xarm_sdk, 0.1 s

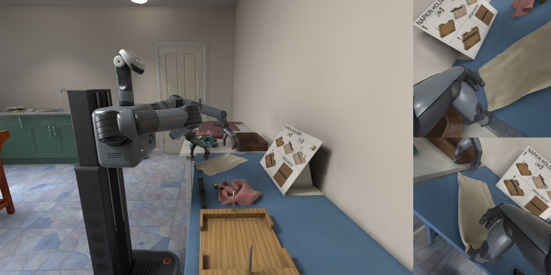R 335 306 75, -10 6 -99, 97 21 -8, 64, tips 17 6 123, 27 87 124, 6 87 124, -16 87 121. L 535 546 75, -8 7 -99, -82 56 10, 64, tips 17 -6 124, 27 -87 125, 6 -87 124, -16 -87 121. Base. Camera 460 -875 502, -6 97 -25, 100 6 0
right.set_servo_cartesian([334.8, 305.8, 75.3, -175.2, -4.6, 101.9])
right.set_gripper_position(569)
right.move_thumb(16.8, 6.1, 123.5)
right.move_index(27.2, 86.9, 124.4)
right.move_middle(5.6, 86.9, 124.3)
right.move_ring(-16.1, 86.7, 121.2)
left.set_servo_cartesian([534.8, 546.0, 75.1, 174.0, 1.0, -124.5])
left.set_gripper_position(569)
left.move_thumb(16.7, -6.1, 123.8)
left.move_index(27.2, -86.6, 124.5)
left.move_middle(5.6, -87.1, 124.4)
left.move_ring(-16.2, -87.4, 120.8)
base.move(0.0, 0.0, 0.0)

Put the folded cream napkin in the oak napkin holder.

right.set_servo_cartesian([342.6, 307.7, 75.0, -175.8, -4.7, 109.4])
right.set_gripper_position(570)
right.move_thumb(16.7, 5.8, 123.4)
right.move_index(26.9, 86.9, 124.1)
right.move_middle(5.6, 87.0, 124.2)
right.move_ring(-16.3, 86.8, 121.0)
left.set_servo_cartesian([527.6, 541.7, 74.2, 175.1, 1.1, -115.4])
left.set_gripper_position(563)
left.move_thumb(16.8, -6.4, 123.9)
left.move_index(26.9, -86.4, 124.6)
left.move_middle(5.6, -87.6, 124.2)
left.move_ring(-16.4, -87.6, 120.6)
